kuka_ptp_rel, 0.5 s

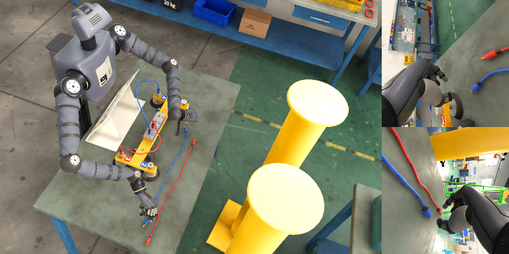R joints 54 57 -90 87 1 -62 61, 575 -469 874, 10 -67 -74, 99 1 12, 15, tips 15 26 125, 15 68 126, 6 43 74, -10 40 66, -21 39 60. L joints 63 15 -87 80 26 -111 77, 553 153 929, -24 49 -84, -89 -46 -1, 15, tips 14 -25 125, 15 -67 125, 6 -43 74, -10 -40 66, -21 -39 59. Torso joints 800. Base. Camera 862 -1107 2478, -14 61 -78, 93 35 11

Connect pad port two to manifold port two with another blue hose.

R: PTP_REL {A1 -0.01, A2 0.01, A3 0.00, A4 0.07, A5 -0.03, A6 -0.07, A7 0.01}
R: GRIP(14.6)
L: PTP_REL {A1 -4.81, A2 -9.92, A3 -4.88, A4 -17.52, A5 -5.40, A6 -0.23, A7 2.84}
L: GRIP(15.5)
